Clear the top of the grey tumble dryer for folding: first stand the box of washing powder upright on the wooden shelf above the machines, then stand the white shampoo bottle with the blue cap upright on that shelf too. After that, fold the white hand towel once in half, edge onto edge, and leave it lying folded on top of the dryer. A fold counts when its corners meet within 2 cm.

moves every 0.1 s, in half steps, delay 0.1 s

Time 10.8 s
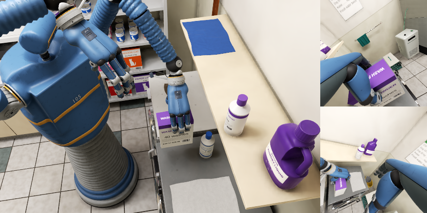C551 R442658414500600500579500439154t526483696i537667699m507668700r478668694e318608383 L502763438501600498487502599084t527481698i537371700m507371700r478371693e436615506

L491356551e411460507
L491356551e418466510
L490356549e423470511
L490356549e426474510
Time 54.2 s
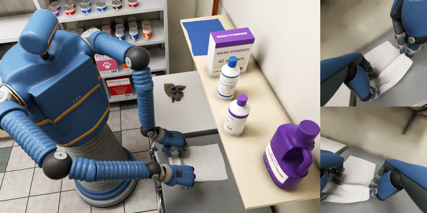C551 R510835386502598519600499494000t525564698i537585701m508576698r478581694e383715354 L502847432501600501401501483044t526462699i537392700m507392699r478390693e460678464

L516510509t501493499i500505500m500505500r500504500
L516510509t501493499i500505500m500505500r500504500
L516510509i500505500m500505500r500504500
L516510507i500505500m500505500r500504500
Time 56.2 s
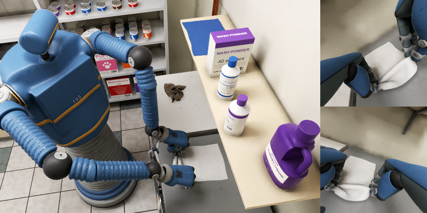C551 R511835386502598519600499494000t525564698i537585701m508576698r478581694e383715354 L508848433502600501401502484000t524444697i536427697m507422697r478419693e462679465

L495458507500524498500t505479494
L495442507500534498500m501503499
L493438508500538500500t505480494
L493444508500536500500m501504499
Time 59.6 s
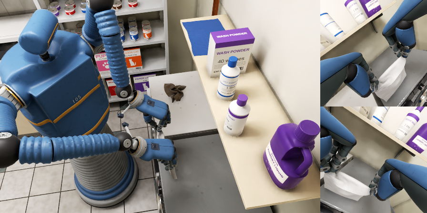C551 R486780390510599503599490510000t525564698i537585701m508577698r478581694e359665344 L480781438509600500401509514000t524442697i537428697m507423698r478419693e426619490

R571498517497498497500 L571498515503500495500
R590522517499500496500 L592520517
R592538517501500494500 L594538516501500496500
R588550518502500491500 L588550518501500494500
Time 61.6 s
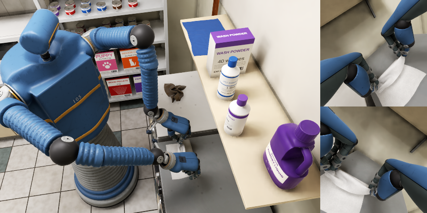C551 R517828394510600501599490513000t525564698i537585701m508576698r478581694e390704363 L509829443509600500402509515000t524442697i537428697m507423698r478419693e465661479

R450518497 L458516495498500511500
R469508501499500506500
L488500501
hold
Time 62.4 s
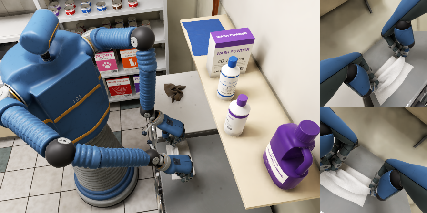C551 R508833394503600500599497513000t525564698i537585701m508576698r478581694e388703361 L501833442503600499401503515000t524442697i537428697m507423698r478419693e466662479

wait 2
R475498506 L491498506
R457502509 L484500512
R439506513 L477504517
R434510515 L476508522
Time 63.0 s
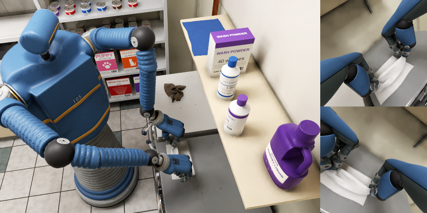C551 R506833394503600500599497513000t525564698i537585701m508576698r478581694e387702359 L500833443503600499401503515000t524442697i537428697m507423698r478419693e466662479

R442522515 L482520518
R456534512 L491530514
R475544510 L500538510
R489546506 L510542508
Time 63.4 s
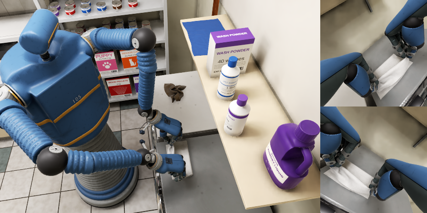C551 R497836396504600500599496512000t525564698i537585701m508576698r478581694e382707353 L497837446503600499401503515000t524442697i537428697m507423698r478419693e468667478

R503540505 L513538505
R508532507 L515532505
R511526504e524530527 L517524504
R511518504 L517518504
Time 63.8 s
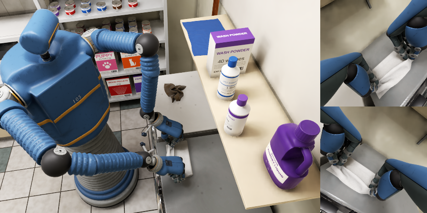C551 R498843397503600500599497513000t525564698i537585701m508576698r478581694e384710355 L500843447502600499401503515000t524442697i537428697m507423698r478419693e471673478

R505514503 L511512504
hold
hold
hold
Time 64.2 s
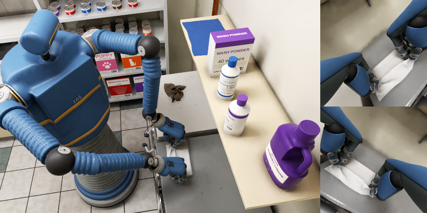C551 R500846397503600500599497513000t525564698i537585701m508576698r478581694e385713357 L502846447502600499401502515000t524442697i537428697m507423698r478419693e472674479

hold
hold
hold
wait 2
R494498501
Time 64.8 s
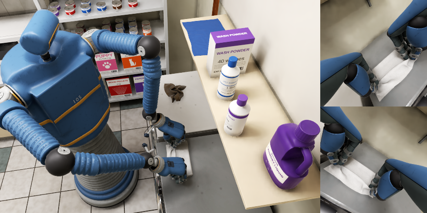C551 R500846397503600500599497513000t525564698i537585701m508576698r478581694e385713356 L502846447503600499401503515000t524442697i537428697m507423698r478419693e472675479

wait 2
L496482501
L494468501
L488454501
L480448500e486462503
L469454501
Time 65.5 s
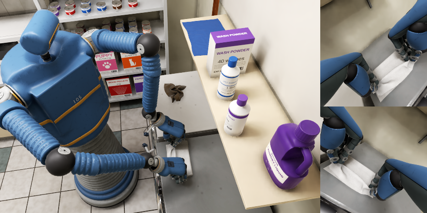C551 R500846397503600500599497513000t525564698i537585701m508576698r478581694e385713357 L501841447503600499401503515000t524442697i537428697m507423698r478419693e470669480

L463464500
L459484501
L461500500
L474512502
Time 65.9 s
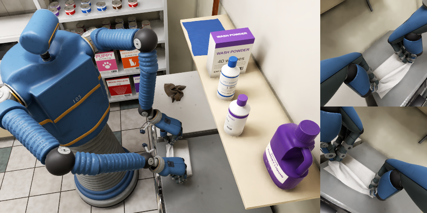C551 R500846397503600500599497513000t525564698i537585701m508576698r478581694e385713357 L496836447503600499401503515000t524442697i537428697m507423698r478419693e468666479

L490518502
L509518502
R494498501 L521518504
L528518504
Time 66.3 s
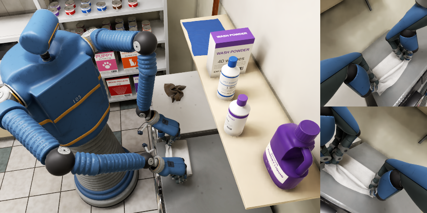C551 R500846397503600500599497513000t525564698i537585701m508576698r478581694e385713357 L495839447503600499401503515000t524442697i537428697m507423698r478419693e469668478

L528518506
L526518505
L517518504
L511516504
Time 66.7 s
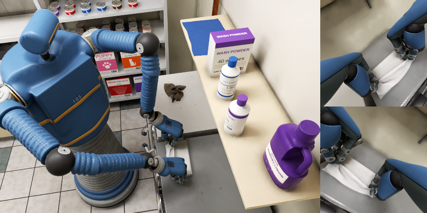C551 R500846397503600500599497513000t525564698i537585701m508576698r478581694e385713357 L500843448502600499401502515000t524442697i537428697m507423698r478419693e472672479

L507514503
L502508502
hold
hold
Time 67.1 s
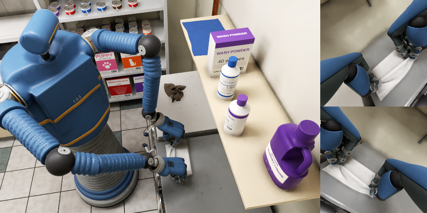C551 R500846397503600500599497513000t525564698i537585701m508576698r478581694e385713357 L501846448502600499401502515000t524442697i537428697m507423698r478419693e473674479

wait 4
L496496499
hold
hold
Rt504519493i499485494m500500499r500502500 Lt505482495i499501500m500501499r500498501
Rt503504497i499499498m500509501r500512501 Lt504495498i500488502m500489501r499488501
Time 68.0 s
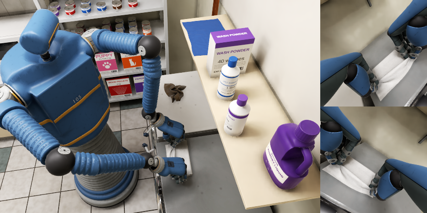C551 R500846397503600500599497513000t525564698i538585701m508577697r478581694e385713357 L501846448503600499401503515000t524442697i537427697m507422698r478419694e472674479

Rt502485501i499515499m499529506r500519501 Lt503510501i501476503m500482501r500486500
Rt502479502i499519499m500521502r500524501 Lt502517502i501473503m500476502r500480500
Rt501480501i500519499m500515499r500515499 Li499483501m500484500r500484500
Rt500491500i500509500m500506498 Lt500507501i499489499m500490500
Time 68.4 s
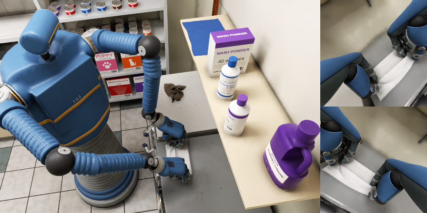C551 R500846397503600500599497513026t527548698i537601700m507600701r478604695e385713357 L501846448503600499401503515026t526453698i538401701m507400700r478400694e472674479

Rr500501499
hold
Rt500501500m500501500
hold
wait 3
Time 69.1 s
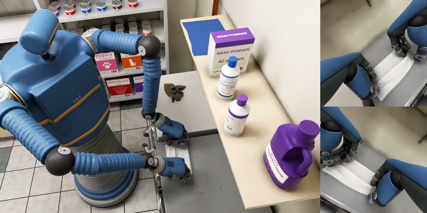C551 R500846397503600500599497513036t527544698i537606700m507606699r478607694e385713357 L501846448503600499401503515037t526456698i537394699m507394699r478393694e472674479

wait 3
R494488501 L498488500
R492472502 L498472500
R492448502 L496448501
R492428500e503440505 L496426501
R485410499e498424502 L490408502
